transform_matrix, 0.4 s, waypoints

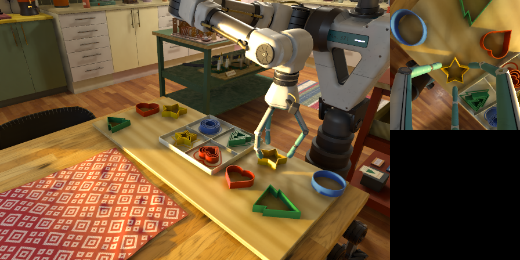R 370 0 57, 0 0 -100, 45 -89 0, 80, tips 0 -46 199, 40 23 199, -40 23 199. Base. Camera 946 400 503, -52 -70 -50, -80 59 1
matrix: 0.891 0.454 0.002 0.370 0.454 -0.891 0.000 0.000 0.001 0.001 -1.000 0.057; gripper: 0.080; thumb: 0.000 -0.046 0.199; index: 0.040 0.023 0.199; middle: -0.040 0.023 0.199
base: 0.000 0.000 0.000

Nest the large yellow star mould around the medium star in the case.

matrix: 0.890 0.455 0.000 0.371 0.455 -0.890 -0.002 0.000 -0.001 0.002 -1.000 0.042; gripper: 0.070; thumb: 0.000 -0.041 0.199; index: 0.036 0.020 0.199; middle: -0.036 0.020 0.199
